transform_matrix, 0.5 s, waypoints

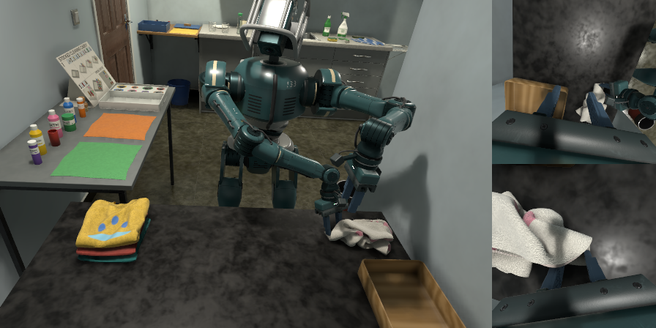R 399 239 761, 31 21 -93, 40 -91 -8, 38. L 563 182 1016, 0 -8 -100, -100 1 0, 50. Base. Camera 1253 -162 1540, -85 7 -52, 3 100 8
right matrix: 0.861 0.405 0.308 0.399 0.352 -0.911 0.213 0.239 0.367 -0.075 -0.927 0.761; gripper: 0.038
left matrix: -0.008 -1.000 0.003 0.563 -0.997 0.008 -0.075 0.182 0.075 -0.004 -0.997 1.016; gripper: 0.050
base: 0.000 0.000 0.000

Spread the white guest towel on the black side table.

right matrix: 0.861 0.405 0.308 0.399 0.352 -0.911 0.213 0.239 0.367 -0.075 -0.927 0.756
left matrix: -0.008 -1.000 0.003 0.564 -0.997 0.008 -0.075 0.182 0.075 -0.003 -0.997 1.016
